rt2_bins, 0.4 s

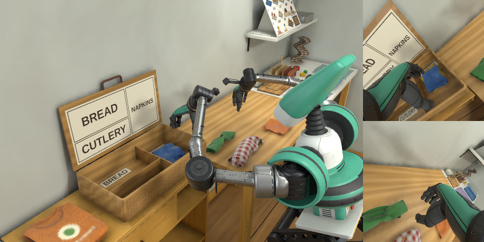R 555 -281 976, 2 0 -100, 66 -75 1, 42, tips 15 18 124, 21 75 125, 4 75 125, -12 76 122, -28 78 109. L 607 80 995, 0 0 -100, -99 13 0, 80, tips 15 1 124, 21 -94 125, 4 -94 125, -12 -95 122, -27 -94 107. Base. Camera -155 1133 1712, 53 -71 -46, -80 -60 0

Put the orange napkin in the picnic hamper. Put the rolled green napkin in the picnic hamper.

0 104 71 116 129 127 90 143 128 128 128 128 128 128 128 128 128 128 128 128 128 128 128 125 73 123 128 129 136 43 128 128 128 128 128 128 128 128 128 128 128 128 128 128 128 128 128 128
